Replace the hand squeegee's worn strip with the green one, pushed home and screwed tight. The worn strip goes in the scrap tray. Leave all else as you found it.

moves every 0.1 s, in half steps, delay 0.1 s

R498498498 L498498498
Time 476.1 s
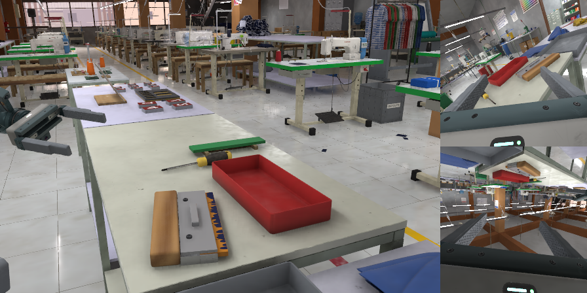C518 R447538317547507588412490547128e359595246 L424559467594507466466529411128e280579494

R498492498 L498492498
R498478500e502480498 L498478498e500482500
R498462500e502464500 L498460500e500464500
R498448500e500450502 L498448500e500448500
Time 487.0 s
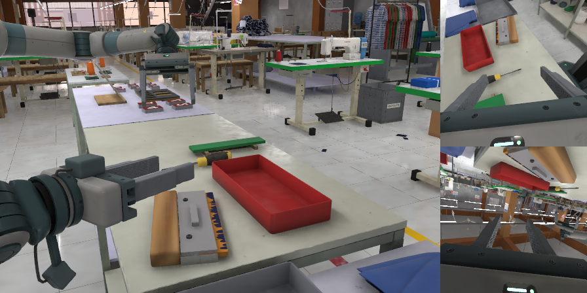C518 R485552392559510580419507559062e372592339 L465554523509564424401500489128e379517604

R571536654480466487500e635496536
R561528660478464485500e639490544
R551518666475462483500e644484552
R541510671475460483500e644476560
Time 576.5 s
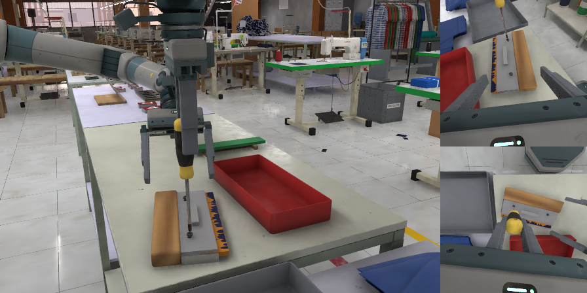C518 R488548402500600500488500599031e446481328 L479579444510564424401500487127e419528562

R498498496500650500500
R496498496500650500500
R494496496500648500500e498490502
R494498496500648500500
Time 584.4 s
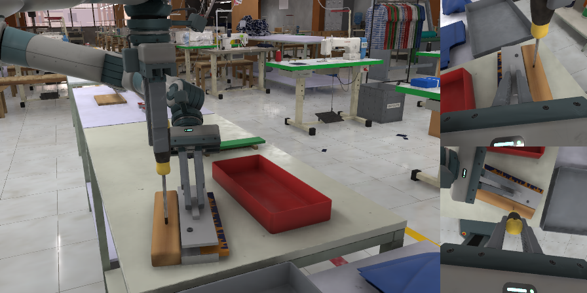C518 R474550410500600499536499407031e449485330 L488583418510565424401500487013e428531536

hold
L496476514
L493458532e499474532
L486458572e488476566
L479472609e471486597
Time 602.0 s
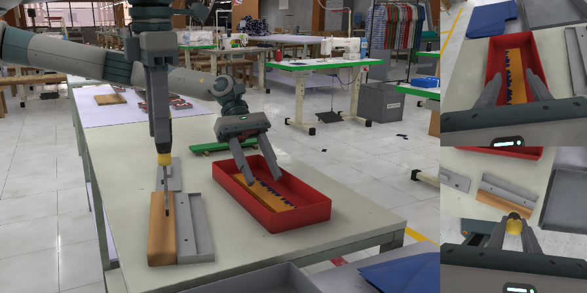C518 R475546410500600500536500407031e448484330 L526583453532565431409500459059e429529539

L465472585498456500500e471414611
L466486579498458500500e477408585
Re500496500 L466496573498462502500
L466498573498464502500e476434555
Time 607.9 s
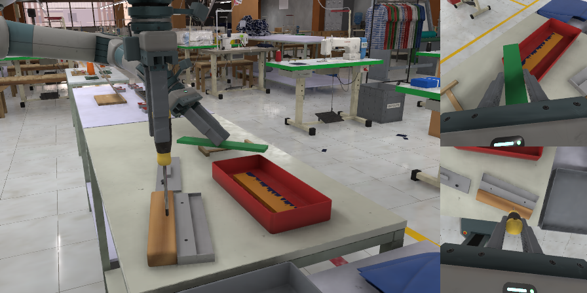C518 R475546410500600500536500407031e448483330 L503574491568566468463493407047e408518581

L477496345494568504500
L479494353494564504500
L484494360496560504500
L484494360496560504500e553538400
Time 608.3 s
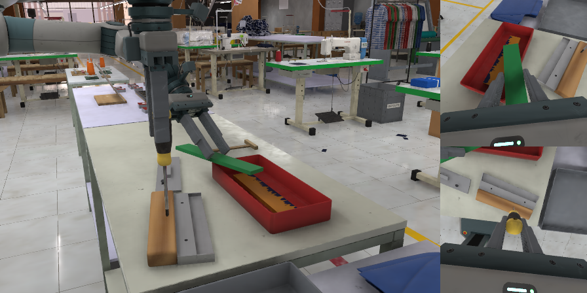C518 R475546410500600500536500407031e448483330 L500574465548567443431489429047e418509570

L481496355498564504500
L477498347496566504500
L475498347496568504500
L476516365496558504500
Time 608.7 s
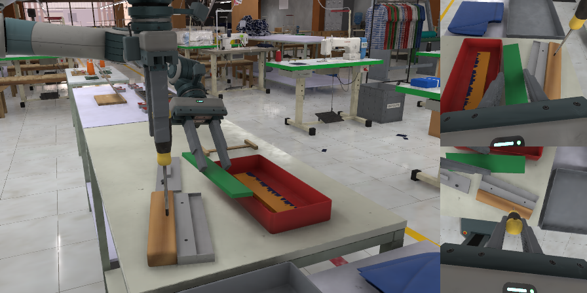C518 R475546410500600500536500407031e448483330 L498574442523568430411486457047e426516553

L479546397496544502500
L484558436498528500500
L489544470498514500500
hold
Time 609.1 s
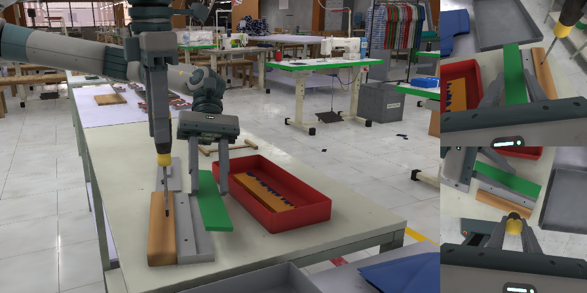C518 R475546410500600500536500407031e448483330 L495580422501567425403483483047e431527531

hold
hold
hold
R494504500 L492508500
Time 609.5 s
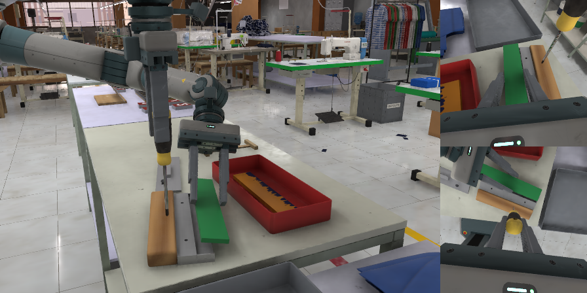C518 R475546410500600500536500407031e448483330 L494583421499566425403483486047e431529528

R490512502 L488518498502500500500
R486518502 L486522498
R484520502 L490520498
R484520500 L494514498
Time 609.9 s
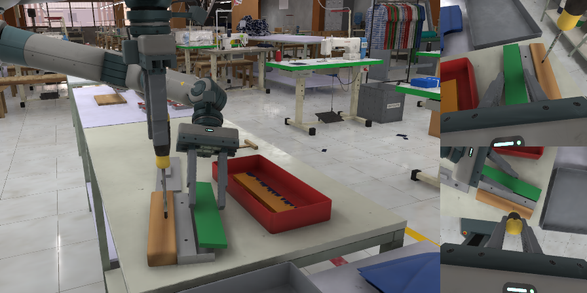C518 R474548410500600500536500407031e448484330 L493585421499567426403483486047e431530528

R486518500 L496510496
R490512502 L498504490
R492506502 L498500486
L500500490498500500500
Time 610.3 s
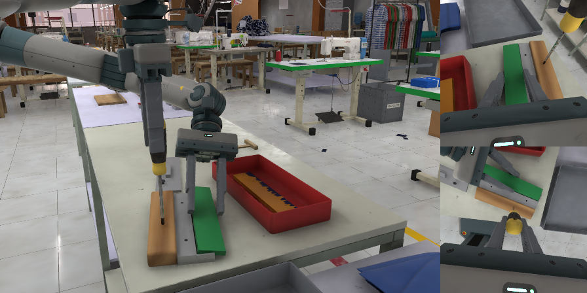C518 R472550410500600500536500407031e448485329 L493588420499567426403483486047e430531527

L500502494494500498500
R496506502502500502500 L498504494492500498500
L498504496492500498500
L498504496
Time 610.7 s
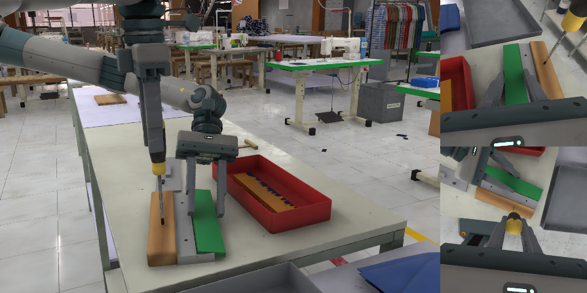C518 R472550410501600499536499407031e448485329 L493588419499566425402483486047e430533526

L498502498
hold
hold
L498498496498498500511
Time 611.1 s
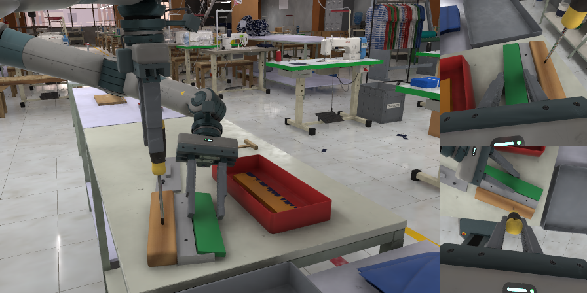C518 R472550410501600499535499406031e448485329 L493589419499564423402483487047e429534526

hold
hold
L498498502500500498500
hold
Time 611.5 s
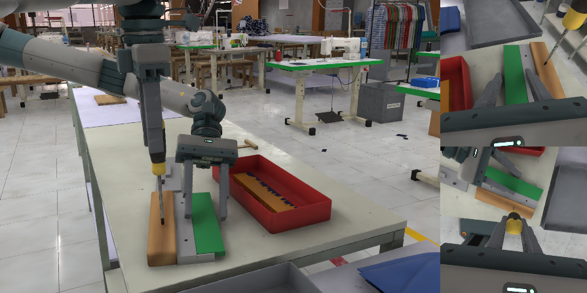C518 R472550410501600500535500406031e448485329 L493589418499564423402482486058e429535526

hold
L498498502500500500500
L496498502
L492496502
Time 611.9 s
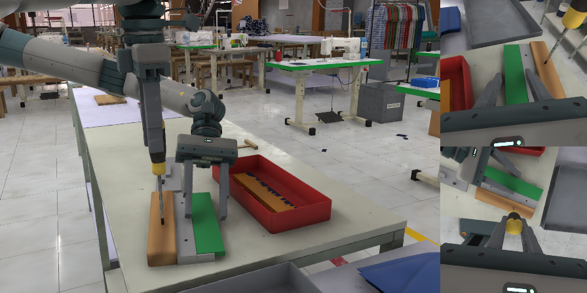C518 R472550410501600500535499406031e448485329 L493589419500564423402483487058e429535527

L488496500
L484496500
hold
hold
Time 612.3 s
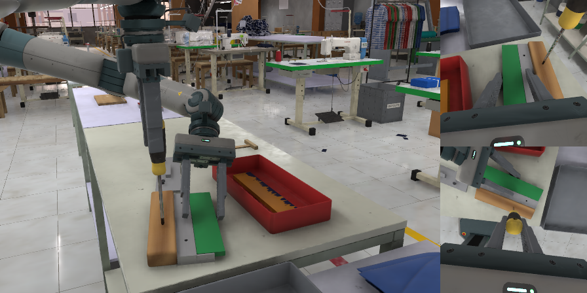C518 R472550410501600500535499406031e448485329 L491589419500564423402483487058e429535528

L500498502
L504494506
L505472524500500498500
L500450550500500492500
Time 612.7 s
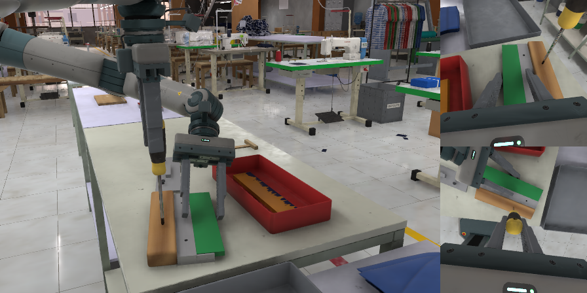C518 R472550410501600500535499406031e448485329 L492589419499564423402483487058e429535528

L491448588502500486500
L480462619501500482500
L474476637503502478500
L472484635501502478500
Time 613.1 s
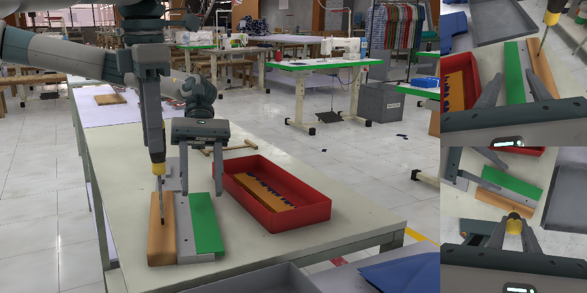C518 R472550410501600500535499406031e448485329 L491582433505564424401491486058e427531541

L479488599501502484500
L486492554
hold
hold
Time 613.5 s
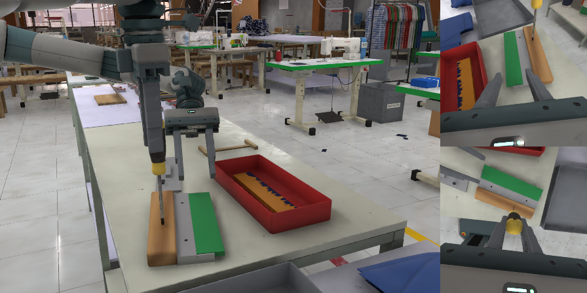C518 R472550410501600499535499406031e448485329 L488580449510564424401500486058e420530559

hold
hold
L481498543500500500478e483496535
L465496581
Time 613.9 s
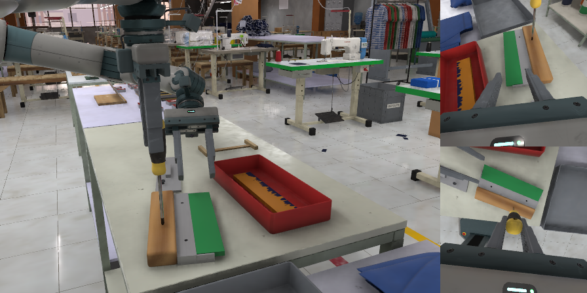C518 R472550410501600500535499406031e448485329 L487580449510564424401500487058e420530559

L450496616
L442496626
L440496628
L442496626500502500500
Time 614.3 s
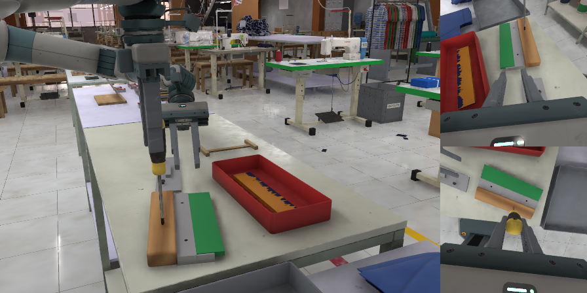C518 R472550410501600499535499406031e448485329 L480580466510565424401500486036e412529573

L442496626
L442498628e415498583
L442498628e410496579
L446496622500502500500e416494569
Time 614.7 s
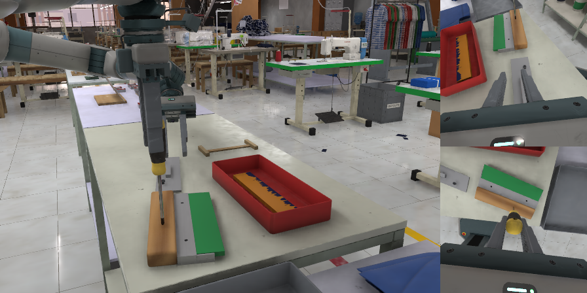C518 R472550410501600500535499406031e448485329 L471580487510565424401500487036e398529588

L459498587e439498546
Le469498523
hold
L496498502
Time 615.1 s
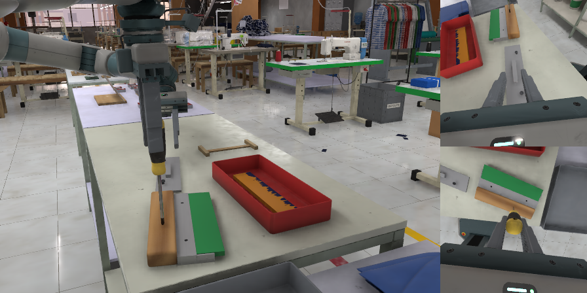C518 R472550410501600499535499406031e448485329 L465580501510564424401500487036e387528597

hold
hold
L503518466
L506536434
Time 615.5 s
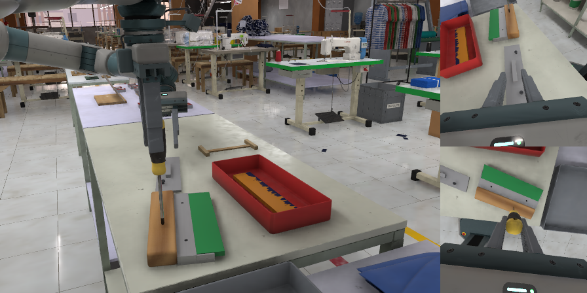C518 R472550410501600499535499406031e448485329 L465579501510565424401500488036e386528598

L507548420
L508546432
L505540458
L499534480
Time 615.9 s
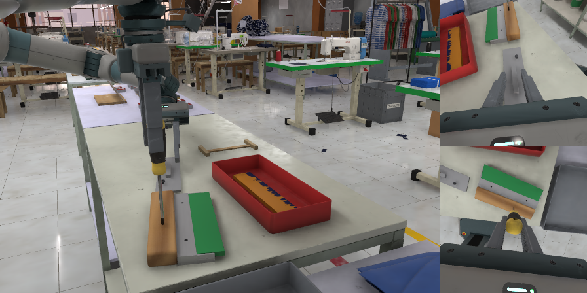C518 R472550410501600499535499406031e448485329 L466586490509565424401500488036e392532592

L498524494
hold
hold
hold
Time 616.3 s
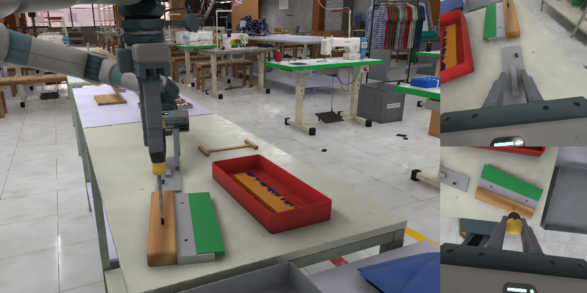C518 R472550410501600499535499406031e448485329 L466591488509565424401500488036e393535590

hold
L498498500500500500464
hold
hold
hold
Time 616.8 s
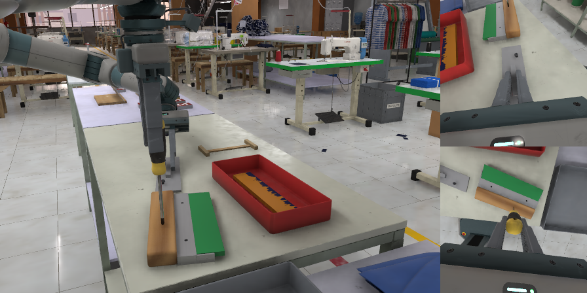C518 R472550410501600499535499406031e448485329 L466591488509565424401500488013e393535590

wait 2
L502476498
L506436492
L519412469
L536420439e557458464
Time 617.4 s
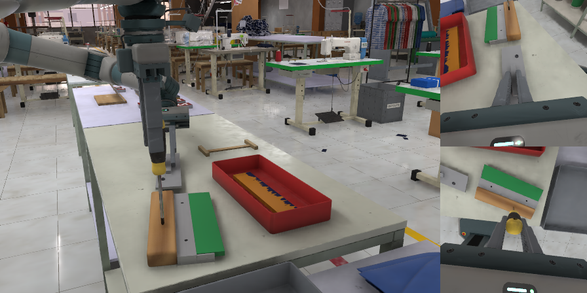C518 R472550410501600499535499406031e448485329 L467588487509565424401500488013e394533590

L549448404e578474436
L556474380498500500500e589486413
L554488364
L545494355
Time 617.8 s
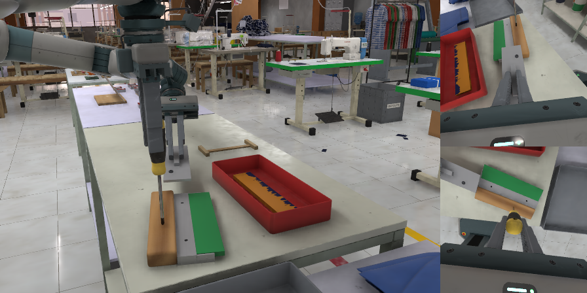C518 R472550410501600499535499406031e448485329 L475578472509565424401499488013e404527582

L535494349
L529496345
L525496345
L525496345
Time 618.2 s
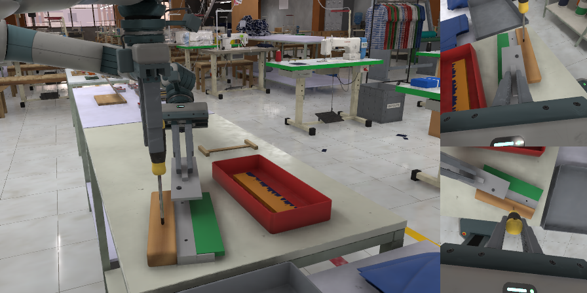C518 R472550410501600500535499406031e448485329 L481578447509564424401499488013e418527565

L523504353
L520516367
L515522399
L508516440
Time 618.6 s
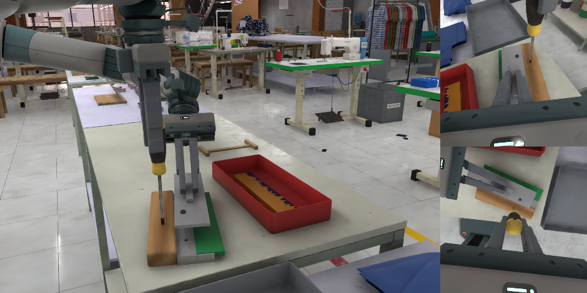C518 R472550410501600500535500406031e448485329 L485579423509564424401499488013e427527545

hold
hold
hold
hold
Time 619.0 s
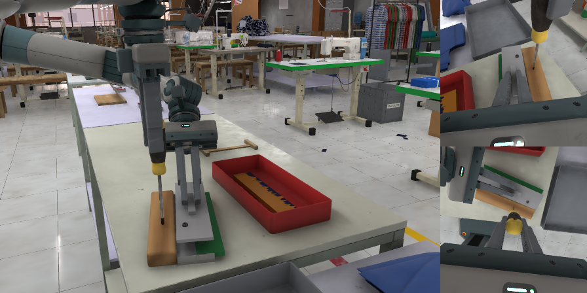C518 R472550410501600500535499406031e448485329 L486581418509564424401500488013e429529537

L496500500500498500500
L496504500
L496520500
L496532502
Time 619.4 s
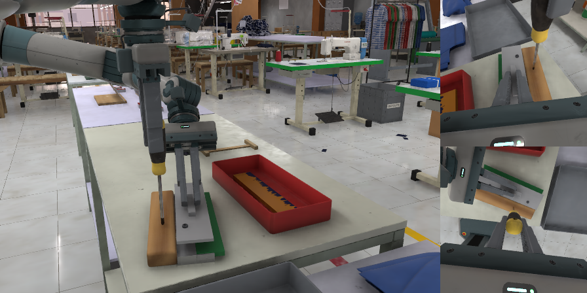C518 R472550410501600500535499406031e448485329 L486581418510564424401500487013e429529537

L496528502
L498512502
hold
hold
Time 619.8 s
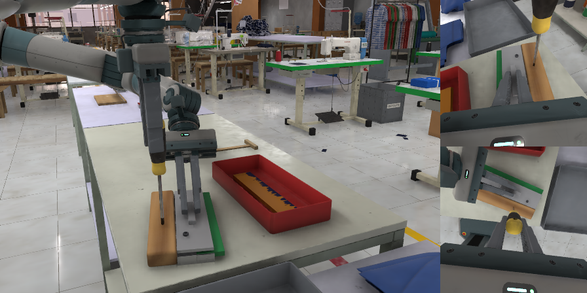C518 R472550410501600500535499406031e448485329 L486586418510564424401500487013e428532537

hold
L498498502
L498500502
hold
L498502500
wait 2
